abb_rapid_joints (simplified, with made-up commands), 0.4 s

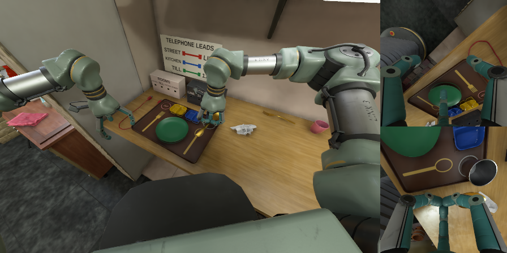R joints 104 36 -101 110 -112 101 -57, 466 -153 925, -1 0 -100, 14 -99 0, 2, tips 0 -10 132, 6 2 132, -9 5 132. L joints 97 45 -91 103 -122 114 59, 498 238 930, 0 0 -100, 77 63 0, 101, tips 0 59 147, 51 -30 147, -51 -29 147. Torso joints 295. Base. Head -9 49. Camera 107 -11 1327, 65 -10 -75, -15 -99 0
T_ROB_R: MoveAbsJ [103.9,36.0,-100.9,109.6,-111.5,100.9,-57.1], v10, fine, tool0;
T_ROB_R: g_MoveTo 2.2;
T_ROB_R: Set_thumb [0.0,-10.1,131.7];
T_ROB_R: Set_index [6.4,1.6,131.6];
T_ROB_R: Set_middle [-9.0,5.4,131.9];
T_ROB_L: MoveAbsJ [97.0,45.2,-90.9,102.6,-122.0,113.7,59.4], v10, fine, tool0;
T_ROB_L: g_MoveTo 101.4;
T_ROB_L: Set_thumb [0.0,58.6,147.0];
T_ROB_L: Set_index [50.9,-29.5,146.6];
T_ROB_L: Set_middle [-50.9,-29.3,146.6];
Set_torso [295.1];
Set_base [0.0,0.0,0.0];
Set_head [-8.5,48.6];

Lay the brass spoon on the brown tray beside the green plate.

T_ROB_R: MoveAbsJ [103.9,36.0,-100.9,109.5,-111.5,100.9,-57.3], v150, fine, tool0;
T_ROB_R: g_MoveTo 0.0;
T_ROB_R: Set_thumb [0.0,-7.9,130.2];
T_ROB_R: Set_index [2.8,1.3,129.6];
T_ROB_R: Set_middle [-4.7,2.5,129.0];
T_ROB_L: MoveAbsJ [97.0,45.2,-90.9,102.5,-121.9,113.6,59.3], v300, fine, tool0;
T_ROB_L: g_MoveTo 101.5;
T_ROB_L: Set_index [51.5,-29.8,146.5];
T_ROB_L: Set_middle [-51.7,-29.0,146.5];
Set_base [-16.8,-22.7,9.7];
Set_head [-8.7,48.6];
